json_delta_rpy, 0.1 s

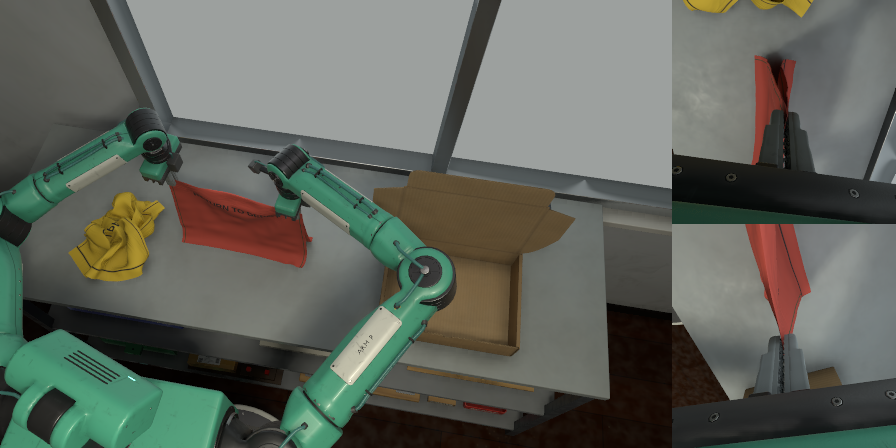R 623 -160 250, 2 1 -100, 99 -12 2, 2. L 661 158 249, 2 0 -100, 99 -13 2, 3. Base. Camera 5 -367 1457, 45 8 -89, 17 -98 0

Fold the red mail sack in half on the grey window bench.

{"right": {"position": {"x": -15.2, "y": -5.2, "z": 5.8}, "rotation": {"roll": 0.4, "pitch": -0.1, "yaw": -4.5}, "grip": 0.00}, "left": {"position": {"x": 10.4, "y": -12.0, "z": 4.8}, "rotation": {"roll": 0.0, "pitch": -0.9, "yaw": -4.4}, "grip": 0.05}}
